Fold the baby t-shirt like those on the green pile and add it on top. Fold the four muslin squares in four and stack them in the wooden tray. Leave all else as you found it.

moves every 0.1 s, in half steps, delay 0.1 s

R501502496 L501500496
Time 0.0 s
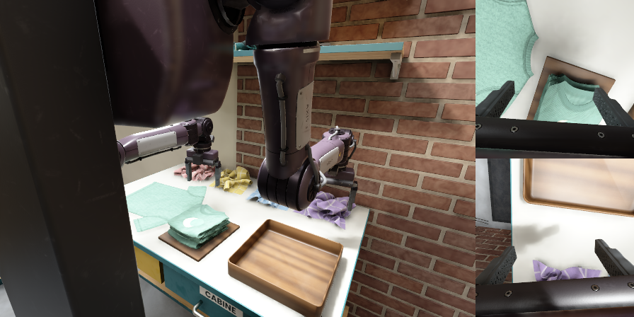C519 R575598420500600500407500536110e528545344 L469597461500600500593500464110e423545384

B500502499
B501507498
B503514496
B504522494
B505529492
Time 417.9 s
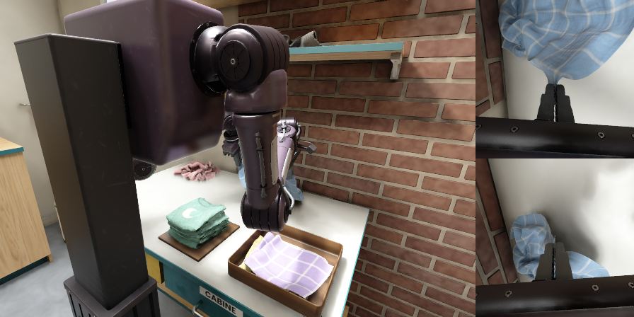C519 R552588461522593531448538423002e519569360 L503589495521593531448538423002e422568432

R496440462519500488500 L469438483517502488500
R497438460519500488500 L468438480517500488500
R497440460517500488500 L470442479517500488500
R499452469514500491500e560484463 L477452482515500489500
R501466478512498494500 L485464484512500493500
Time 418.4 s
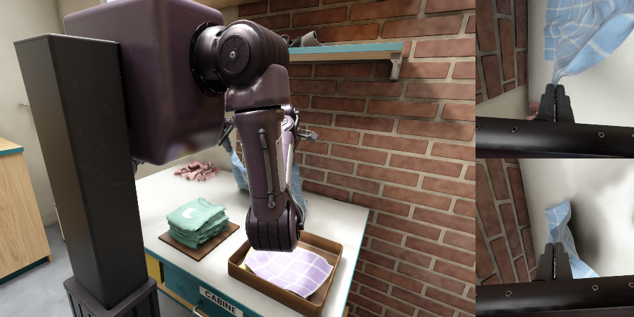C519 R551571450532583546454556432002e522568344 L492571491531583546453556432002e407568430

R503480488507498497500 L496482491507500496500
L505496495
hold
hold
L508500494
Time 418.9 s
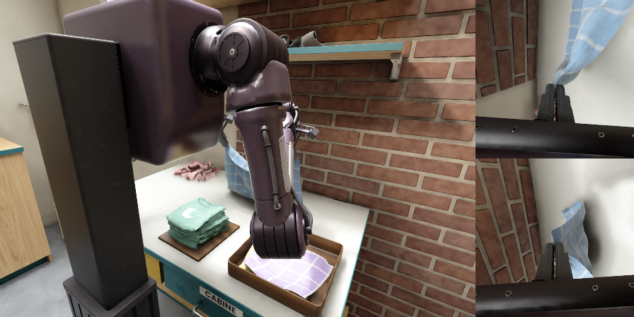C519 R550566447534579550455561434002e523567339 L489566490534579551455561435002e401566431

R502492499e551484510 L506492493e503500462
R502476499e549468509 L506478493e503486462
R502462499e544456512 L508464494e505472462
R502450499502500500500e541452518 L508452494e509468459
R502446499e541452520 L508448494e514468458
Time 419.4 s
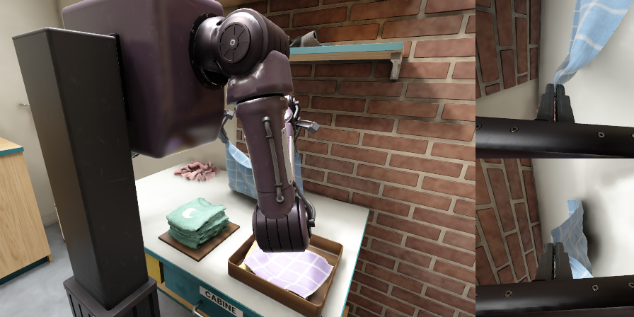C519 R550560447534579550455561434002e523560339 L489560490534579551455561435002e402560431

R504452499e541452518 L508454494e509468459
R504458499e544452514 L508460494e503466462
R504460499e544452512 L508462494e501466461
R502462499e544452512 L508462494e501466461
R502466499e545452508 L508468494e496466462
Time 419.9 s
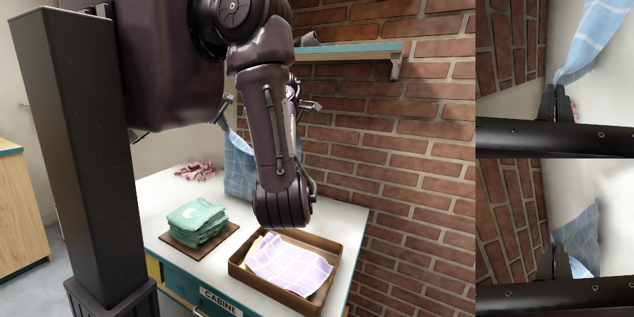C519 R550548447535579550455561435002e523551340 L489548489534579551455561435002e403551431

R502478499e546456505 L508480494e493472461
Le495490460
hold
hold
hold
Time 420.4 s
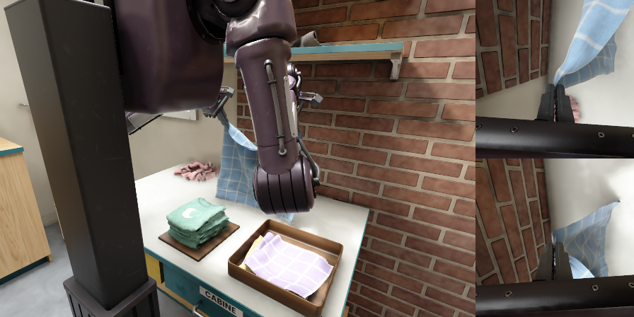C519 R550544447535579550455561435002e523544338 L489544489534579551455561435002e401544431

R504498499
R507494497 L507496496
R512486494502498499500 L502486499
R518474492504498499500 L495476503503500497500
R527464488504500499500 L490466508
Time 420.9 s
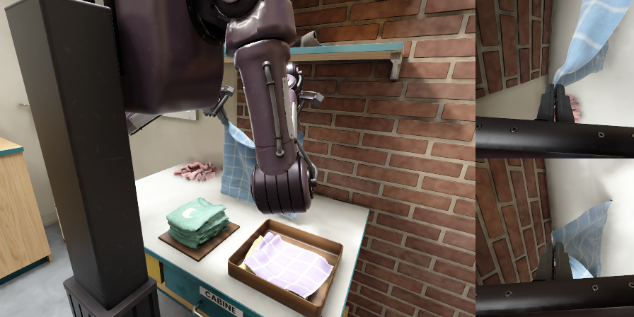C519 R551543447535579551456562435002e522545339 L489543490534579551455561435002e403544430

R528460486504500499500 L487462511505502497500
R527464490505498497500 L490468510505500497500
R520474492 L494478507
R513486495502500499500 L504486501
hold
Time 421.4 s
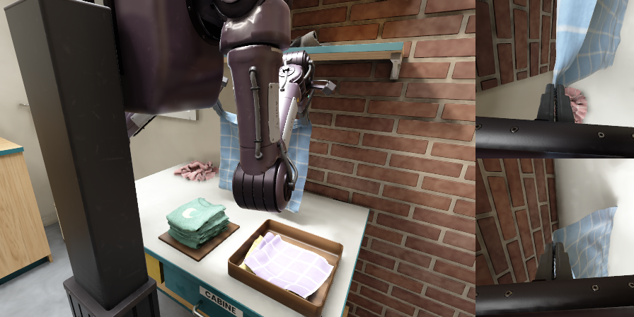C519 R557534444536577553457564436002e515546345 L484534494536577553457564437002e408546425

hold
L508500494
hold
hold
B500503500
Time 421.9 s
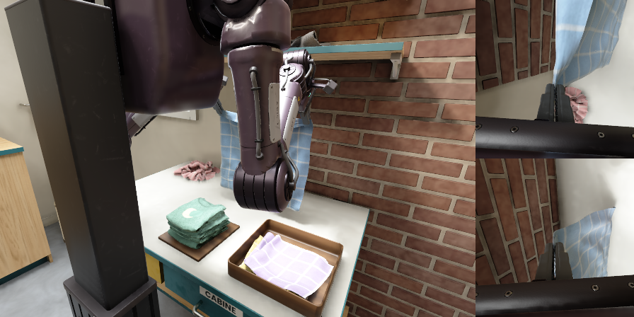C519 R557534444537577553457564437002e515546344 L484534494536577553457564437002e408546425

B499510500
R502496500 L505498497500502498500 B498518500
B497525499
R486496509 L486504509 B496533499
L477504511500498498500 B495542500
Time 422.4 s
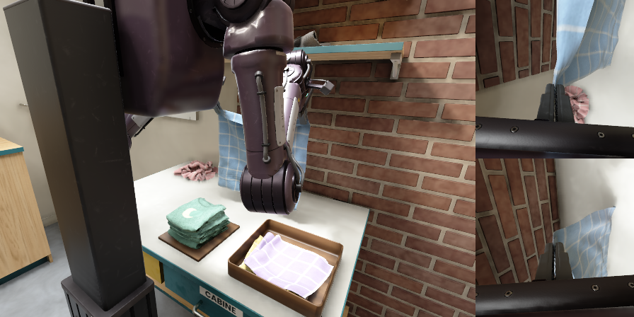C519 R553534446536577553456564437002e512546349 L481534496536577553456564437002e402547423

R478494505 L476500507500498498500 B495548501
B494552501
B493554500
B493556499
B493557499
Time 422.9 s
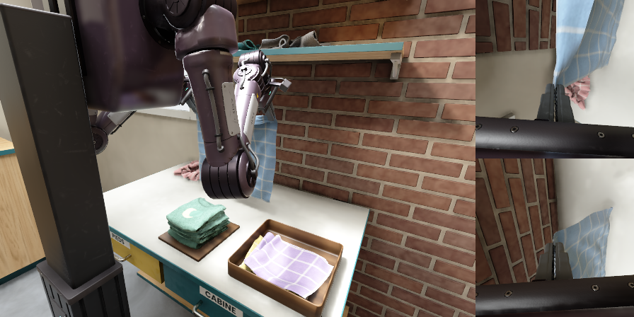C519 R528534459537576553458565437002e493545359 L455534509537576553457564437002e381547434

B493559500
B493560500
B493560500
B493558500
B493556500
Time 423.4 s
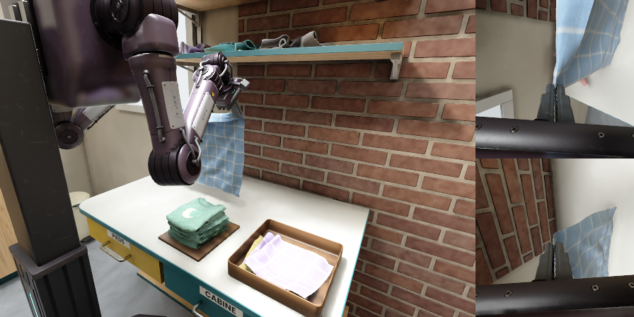C519 R496534476536576553457564437002e457546377 L424534526536576553457564437002e346547453

R501500496 B494553500
B494550499
B494545499
B495540500
B496534500
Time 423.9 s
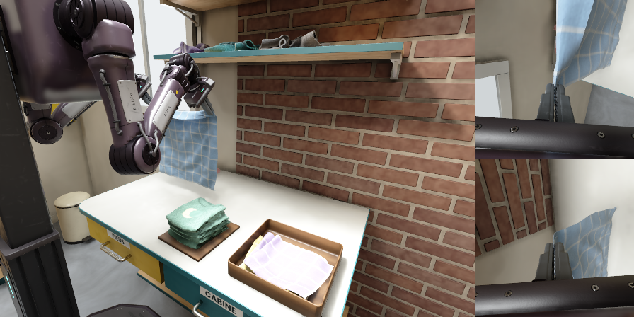C519 R471534489537576553457564437002e433546389 L399534539537576553457564437002e322547465

B497528500
B498521500
B498514500
B499507500
hold
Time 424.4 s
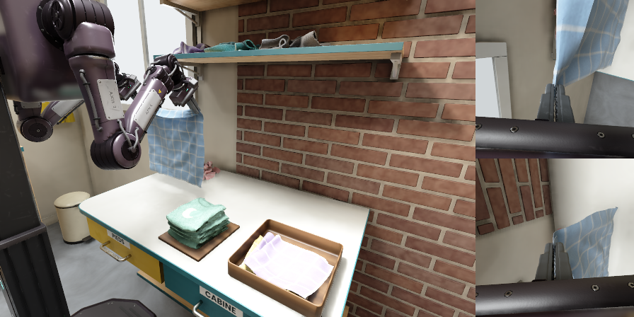C519 R461534495537576553457564437002e424546394 L388534545537576553457564437002e313547470

hold
hold
hold
hold
hold
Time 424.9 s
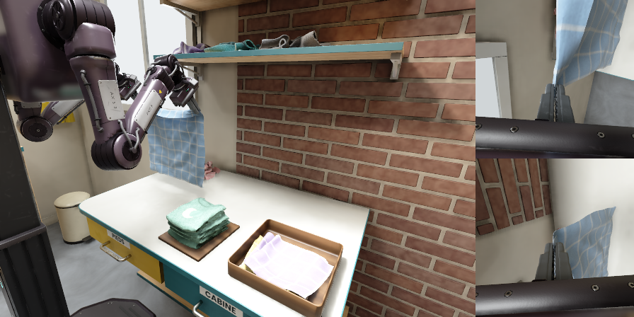C519 R461534495536576553457564437002e424546394 L388534545536576553457564437002e313547470

R517500524500500500500 L515500524500500500500
R538502550 L535502551
R549510565498500501500 L546510566498500501500
R551518565498500501500 L546516566498500501500
R535520545498500501500 L532520546498500501500
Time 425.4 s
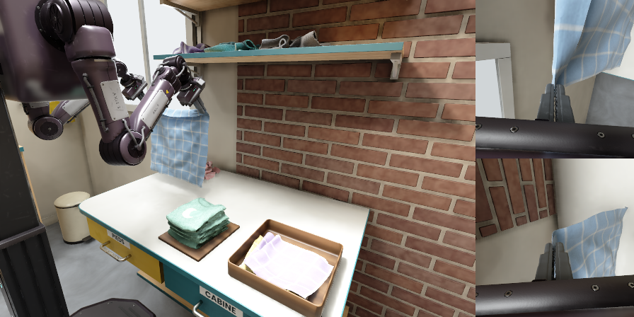C519 R467535504536577552457563436002e425546406 L394535554536577552456563436002e321546477

R514524518498500501500 L512526519498500501500
R493540488498500501500 L490542490498500501500
R477558466495500503500 L477558468495500503500
R471560456493500504500 L471560456493500504500
R470556454492500506500 L468556454492500506500
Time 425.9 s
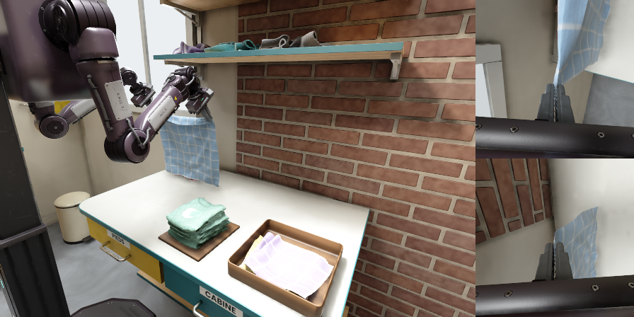C519 R471546508534580549455560434002e424546406 L397546559534580549455560434002e320546479

R466552451490500506500 L466550451490500506500
R465548449490500506500 L465548449490500506500
R462544444490500506500 L462544444490500506500
R460544442490500506500 L460544442490500506500
R460544443490500506500 L460544443490500506500
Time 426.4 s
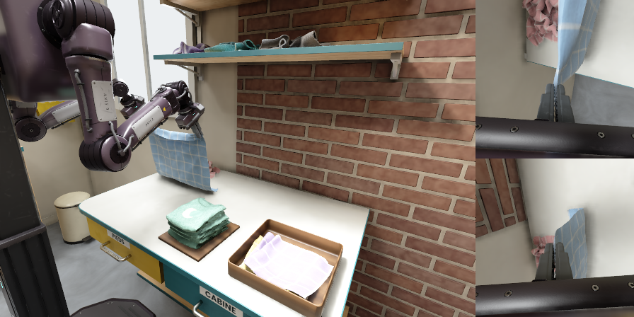C519 R461561494529586542452551429002e417546391 L388561545529586542452551429002e307546467

R461546446490500508500 L461546446490500508500
R463548446490500508500 L463548446490500508500
R465548449490500506500 L465550449490500506500
R463548448490500506500 L465550449490500506500
R463550446490500506500 L463548446490500506500
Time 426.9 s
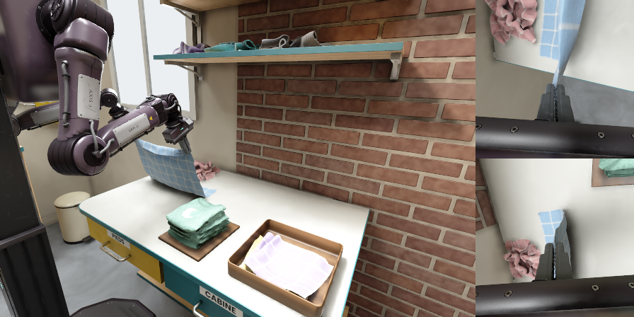C519 R451574479524591534449541425002e412542376 L377574530524591534449541425002e294542458

R465550447492500506500 L463548446492500506500
R465548449492500506500 L465548447492500506500
R463548448493500504500 L463550448492500506500
R465550449493500504500e504470456 L464550451493500504500
R467552449e499472461 L466552451495500503500e448464523
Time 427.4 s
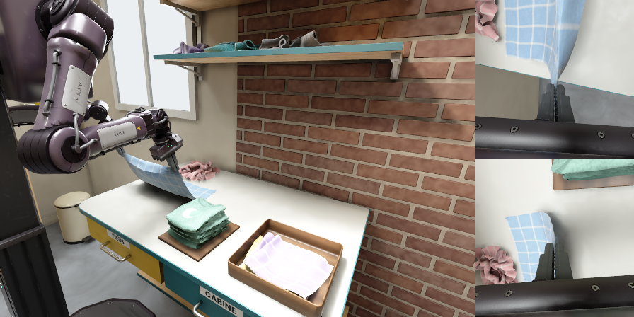C519 R441588465519595527447533422002e411535362 L367588515518595527447532422002e279534457

R466552453497500503500 L468552452495500503500e452466532
R468554454 L470554454e458468538
R469556456498500501500 L470556454e470472534
R473560459496500501500 L471560458498500501500e480482526
R474562461 L474562461e492492515
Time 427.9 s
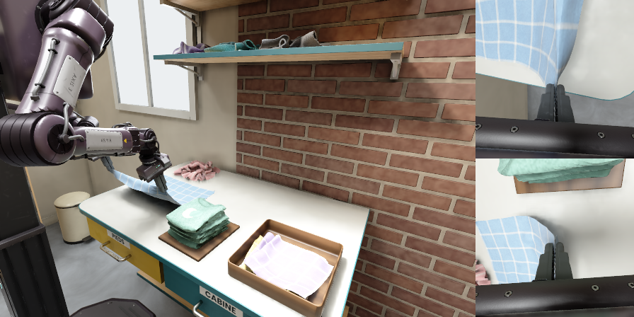C519 R432603452516596524446529421002e411527353 L359603503516596524446529421002e266525466

R476570464495500505500 L478570464495500503500
R477574466490500508500 L477574466490500508500
R482564473488500509500 L482564471486502509500
R486550480486500509500 L488550481486500509500
R491536486483500512500 L491536486483500512500
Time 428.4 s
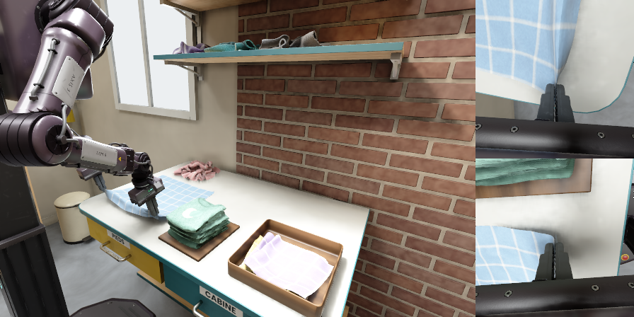C519 R426622443511598517445520419002e410528353 L352622493512598517445520419002e268527465

R494524490480500516500 L494522490478500515500
R494516492478500515500 L494514492478500515500
R496510493478500513500 L494512492478500515500
R497506493481500512500 L496508493483500512500
R497502495486500509500 L497502493488500509500
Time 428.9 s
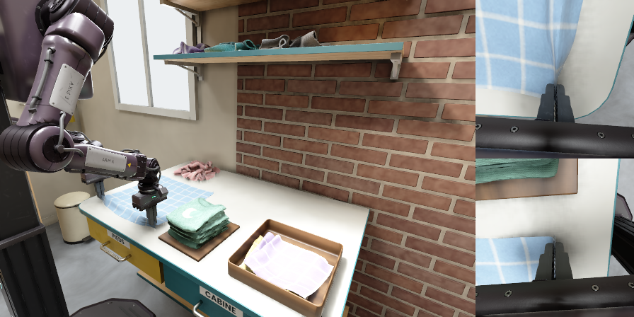C519 R424629440499600498444498417002e403535363 L350629491499600497444497417002e280535455

R497500497493500504500 L499500498493500504500
hold
hold
hold
hold
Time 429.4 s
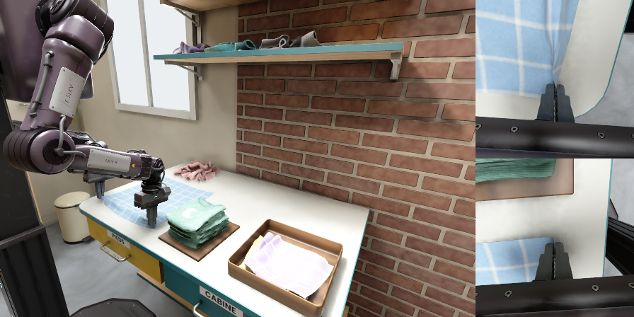C519 R424629439495599491444490418002e400537367 L350629490495599491444490418002e286537451

L499500498
R498498500 L496498499
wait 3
R500500500
R500500500500500500528 L500498498500500500528
hold
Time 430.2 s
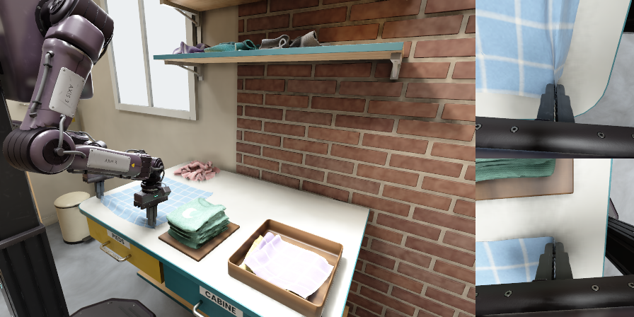C519 R424629440495599491444490418002e401537367 L350629490495599491444490418002e285537451

L499500498
hold
hold
hold
hold
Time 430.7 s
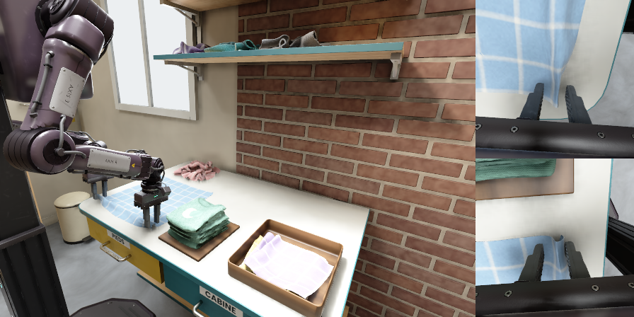C519 R424629440495599491444490418030e401537367 L350629490495599491444490418030e285537451

hold
R500476500502500500504 L502476500502500500504
R502452500502500500510 L503454503502500500510
R505440503502500499500 L506440508504500499500
R513434513505500497514 L513432515507500497514
R527434535507500496500 L528434537507500496500
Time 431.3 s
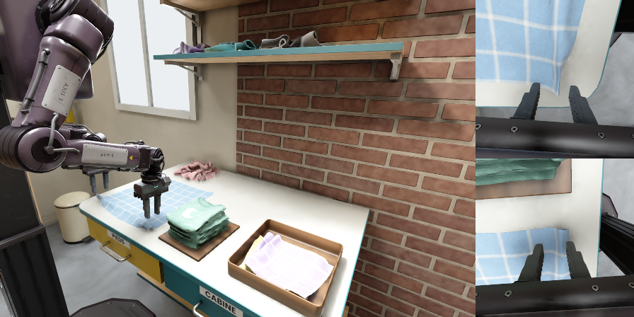C519 R425618441495600493444492418038e398535365 L351619491495600494444492418044e285536447

R540444557510500494500 L541444555508500494500
R548462569507500496500 L548462567507500496500
R552480569505500497500 L550480569505500497500
R550494569 L548492569502500499500
R547498564500500498503 L546498566502500500503
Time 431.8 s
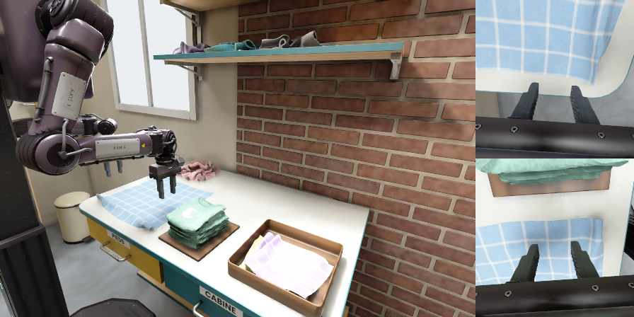C519 R437608457499600500444499417044e398540375 L363608508500600500444500417044e298541447

R541498553 L541500555
R532498540 L529498542
R514498520 L514498520500500498500
R501498502 L501498502
hold
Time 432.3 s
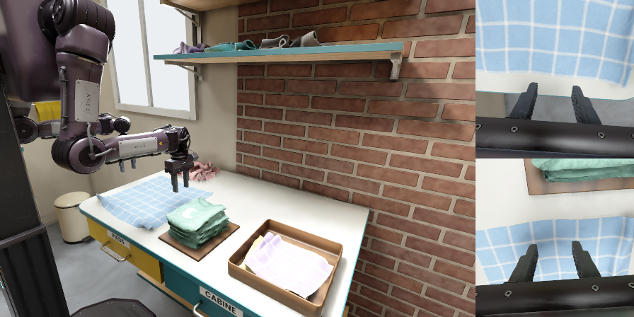C519 R445608469499600500444499417047e404545389 L371608520500600500444500417047e310546457

hold
hold
hold
hold
hold
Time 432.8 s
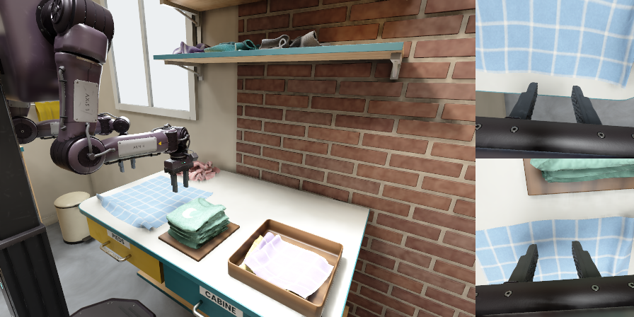C519 R445608469500600500444500417047e404545389 L371608519500600500444500417047e310546457

hold
hold
hold
hold
R500512498 L500512502
R502526499 L501526502
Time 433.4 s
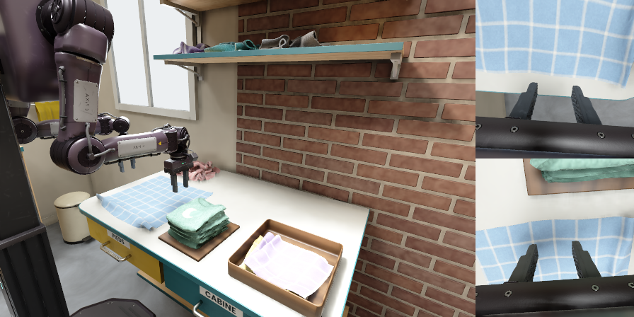C519 R445608468500600500444500417047e404545389 L371608519500600500444500417047e310546457

R502538500 L501538502
R502548500502502500500 L501546504
R502552500 L501550504
R502550500 L500552502
R502550500500500498500 L498552500
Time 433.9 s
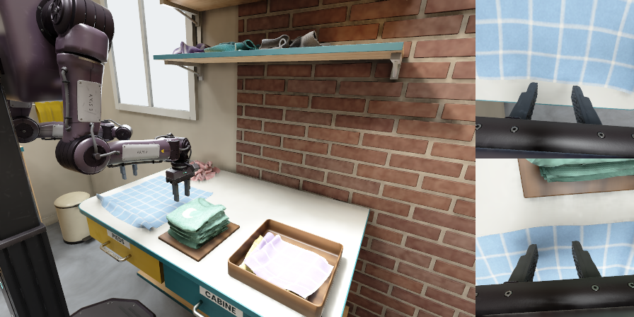C519 R446620469499600500443500418047e408546390 L371620521500600500443500418047e306546465

R500550498 L500548500
R500542498e508502510 L500540498
R498530500 L499530498
R496514499 L496516499
R499502498
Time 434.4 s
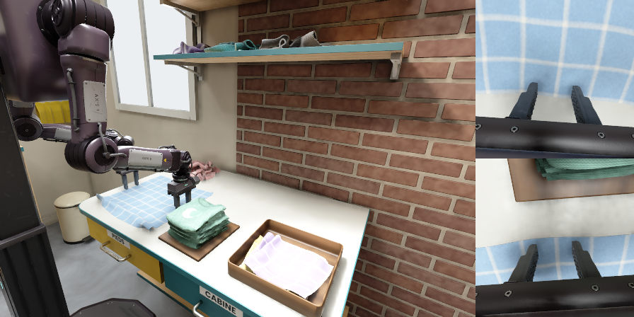C519 R446631469500600500443500418047e411546391 L371631521500600500444500417047e305546470

L500498498
hold
hold
hold
R500500500 L499500498
R500504500 L499502498
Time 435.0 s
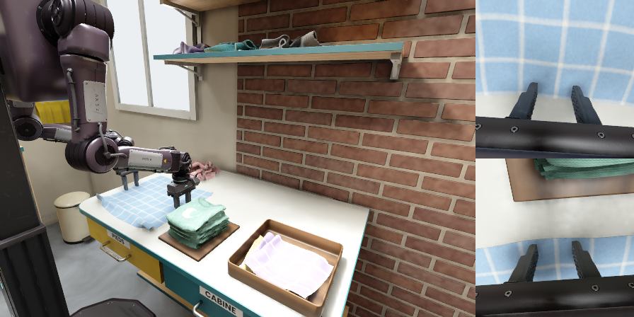C519 R446632469500600500443500418047e411546391 L371632521500600500444500417047e305546470

R499506498 L498504500
R499506498500500500497 L500504500
R499506498500500500492 L500504500500500500491
hold
R499506498500500500492
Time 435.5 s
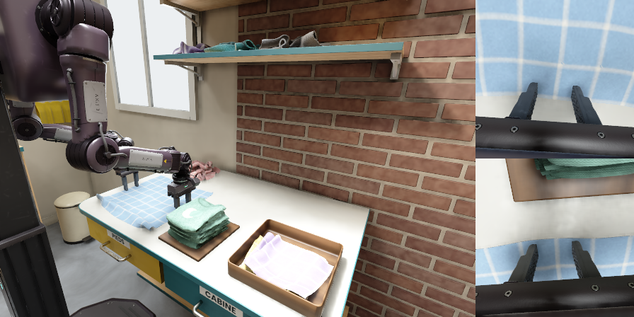C519 R446632469500600500443500418047e411546392 L371632521500600500443500418047e306546471

hold
L499504498
hold
R499504498500500500493 L499504498500500500494
hold
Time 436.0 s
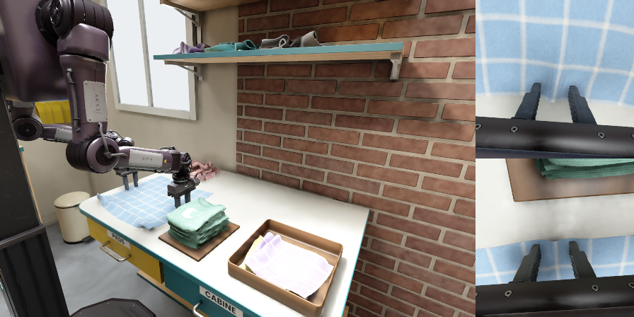C519 R446632469500600500443500418039e411546392 L372632521500600500444500417038e306546471

hold
R499506498
R499506498500500500493 L499504498500500500493
hold
R499504498
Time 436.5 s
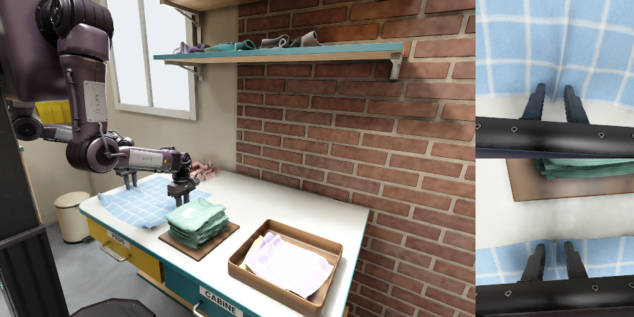C519 R446632469500600500443500418025e411546392 L372632521500600500444500417025e306546471

hold
R499504498500500500493 L499504498500500500493
R499506498
hold
hold
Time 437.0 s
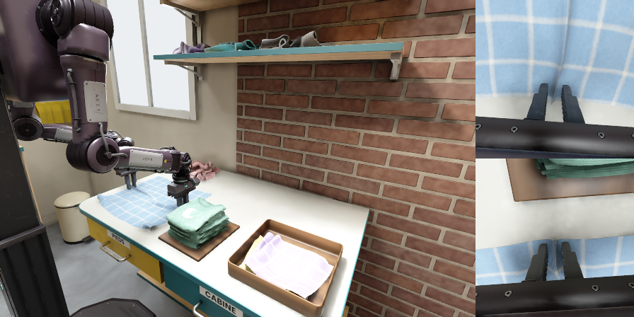C519 R446632469500600500443500418019e411546392 L372632521500600500444500417019e306546471

R499504498500500500494 L499506498500500500494
hold
L499504498
R499506498
R499506498500500500493 L499504498500500500494
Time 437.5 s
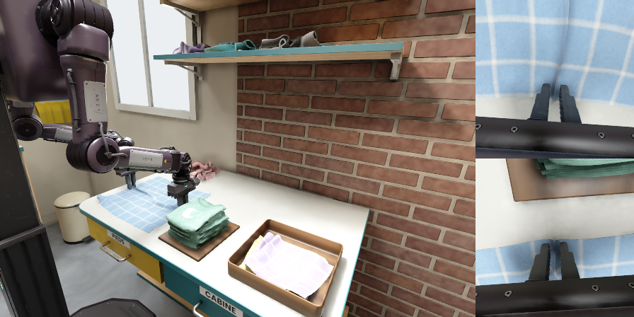C519 R446632469500600500443500418013e411546392 L372632521500600500444500417013e306546471

R499506498500500500493 L499504498500500500494
R499506496500500500495 L499504498500500500495
R499504496 L499506498
hold
R499506498 L499504498
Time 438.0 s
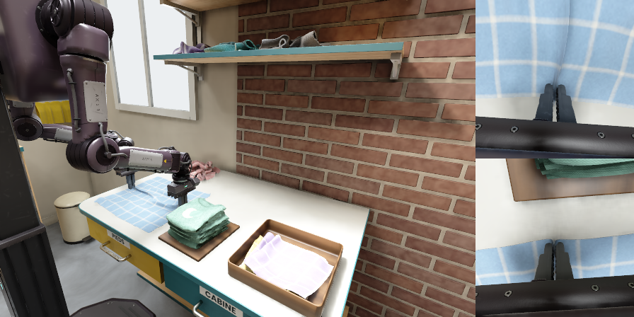C519 R446632469500600500443500418003e411546392 L372632521500600500444500417005e306546471

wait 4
L499506498
R499504496
hold
R499506498 L499504498
hold
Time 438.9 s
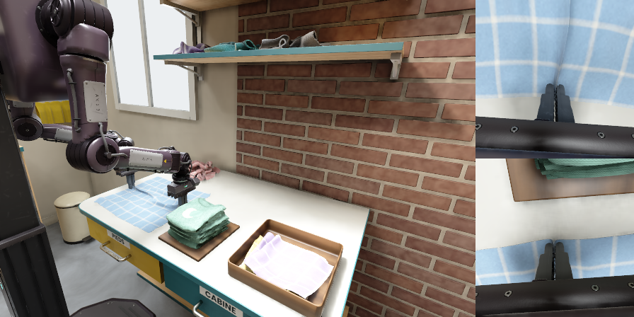C519 R446632469500600500443500418002e411546392 L372632521500600500444500417002e306546471

hold
R499490498 L497488497
R499472496 L497470497
R500450498 L499448498
R499436498 L497436495
R497432497500498502500 L497432495
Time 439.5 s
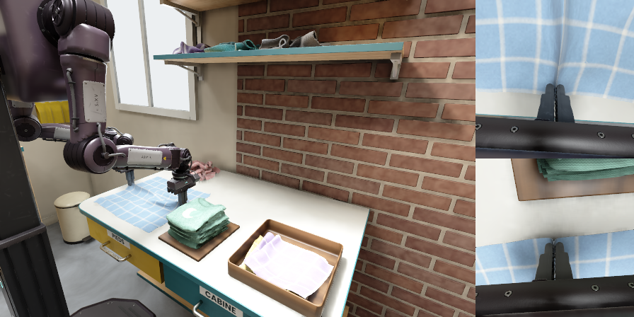C519 R446624469500600500443500418002e409546389 L371624521500600500444500417002e306546465

R499432498 L499434496
R500432498 L499432498
R500432498 L497432495
R497430497 L497430495
R495430495 L495430495
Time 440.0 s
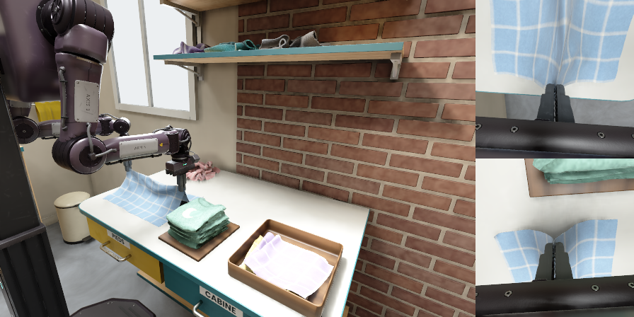C519 R446607469499600500444500417002e404545390 L371607520500600500444500417002e311546457

R494434492 L496432493
R492436490 L494436490
R488442483498500501500 L487442485498500501500e518494473
R481450475 L481450475495500503500e500494475
R478462470495500503500 L478462470495500503500e487494478
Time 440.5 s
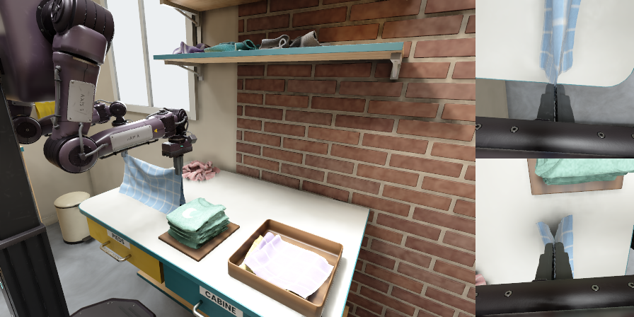C519 R444588466499600499444499417002e397544390 L369587517499600499444499417002e319544446

R480474473 L480474473e481494483
R488486483 L488486483
L496496493
L500502500500500502500
hold
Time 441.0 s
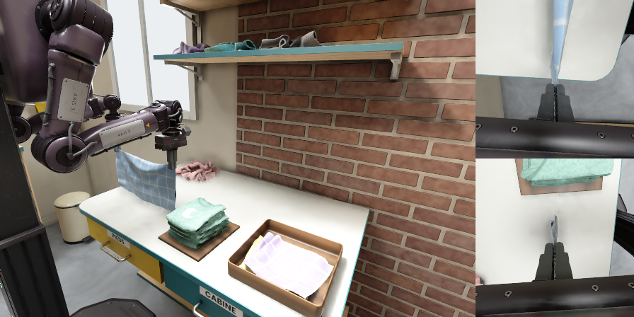C519 R440583461498600498444497417002e394543388 L365582513498600497444497417002e316543443

hold
L497498497
hold
R497500497
hold
